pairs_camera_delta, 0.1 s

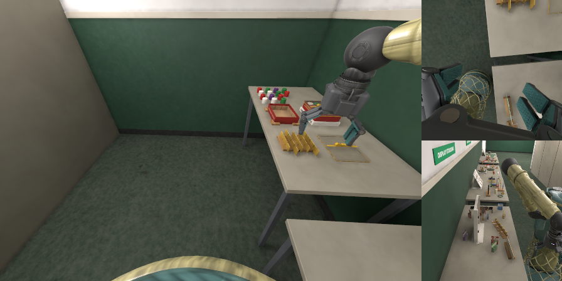R 346 -15 484, 0 78 63, 90 27 -33, 112. Base. Head 25 39. Camera 706, 0 -78 -63

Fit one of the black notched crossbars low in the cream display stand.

position x=+1 y=+0 z=-1 | base forward=+0 left=+0 turn_left=-2.3
